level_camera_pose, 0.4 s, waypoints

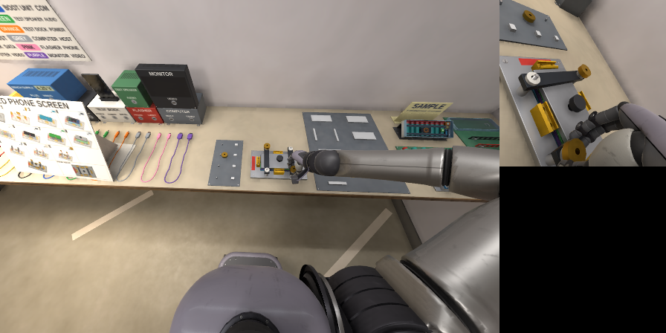R 165 538 327, 0 100 0, -29 0 96, 22, tips 13 21 105, 20 55 106, 5 56 106, -9 34 56. Base. Head 2 58. Camera 599, 0 85 53, 100 0 0
R541634332500600500471500596022t500500500i500500500m500500500r500500500 B500500500 E500500

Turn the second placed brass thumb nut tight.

R541635331500600500515500599004t502523492i498489496m500488494r500500497
